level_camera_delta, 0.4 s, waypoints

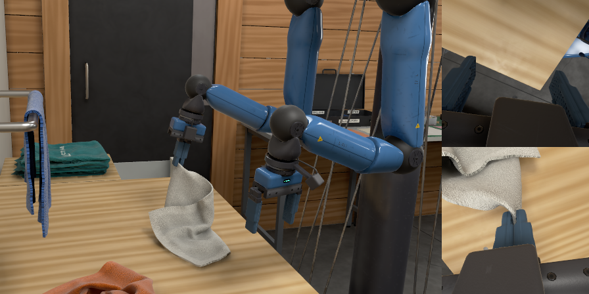R -108 386 1414, -23 97 -6, -92 -24 -30, 5. L 124 403 1022, -9 99 13, 82 0 57, 94. Base. Camera 1384, 1 23 97, 100 -4 0

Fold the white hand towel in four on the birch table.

R496492507500499500495 L500499500500499501499 B500500500
